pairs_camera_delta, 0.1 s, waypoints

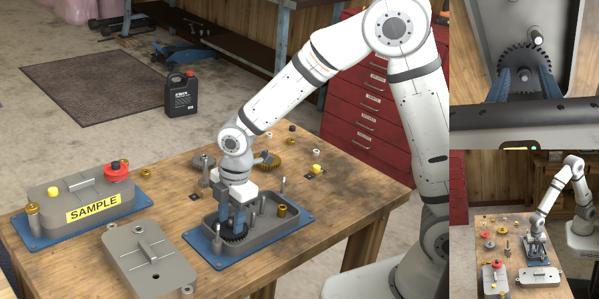R 14 163 1107, -5 86 51, 62 43 -65, 42. Base. Camera 746, 6 -86 -51

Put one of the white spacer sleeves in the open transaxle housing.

position x=+7 y=-46 z=-11 rotation rx=-0.2 ry=-0.1 rz=+0.2 | base forward=+1 left=+0 turn_left=+0.0
